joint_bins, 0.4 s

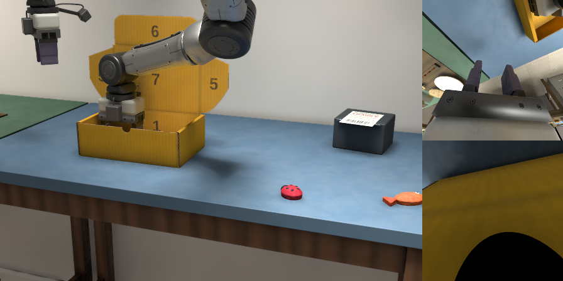R joints 47 1 -94 70 50 -73 76, 404 80 19, -1 0 -100, 2 -100 0, 63. L joints 89 54 -123 125 68 -63 32, 377 255 210, 0 0 -100, -69 -72 0, 40. Torso joints 507. Base. Camera -712 -551 413, 90 33 -30, 34 -94 0

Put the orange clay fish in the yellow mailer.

137 136 135 158 132 107 139 170 128 128 128 128 128 128 128 110 128 128 128 128
